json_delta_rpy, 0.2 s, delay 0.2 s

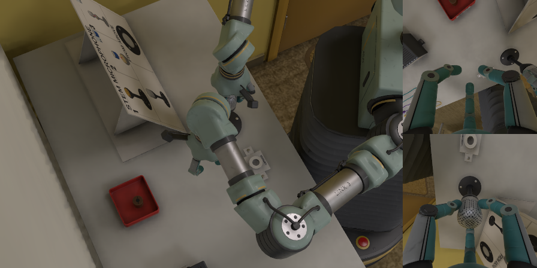R 428 86 159, 0 0 -100, 97 22 0, 37, tips 0 -26 146, 23 12 146, -24 15 146. L 459 284 220, 0 0 -100, 54 -84 0, 37, tips 0 27 147, 23 -13 146, -23 -13 147. Base. Camera 403 880 1687, 5 -41 -91, -99 -14 1

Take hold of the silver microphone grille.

{"right": {"position": {"x": 0.4, "y": 0.3, "z": 0.0}, "rotation": {"roll": -0.1, "pitch": 0.0, "yaw": -24.1}, "grip": 0.16, "thumb": {"thumb_x": 0.0, "thumb_y": -1.2, "thumb_z": 0.7}, "index": {"index_x": 0.4, "index_y": 1.6, "index_z": 0.9}, "middle": {"middle_x": -0.9, "middle_y": 0.2, "middle_z": 1.0}}}
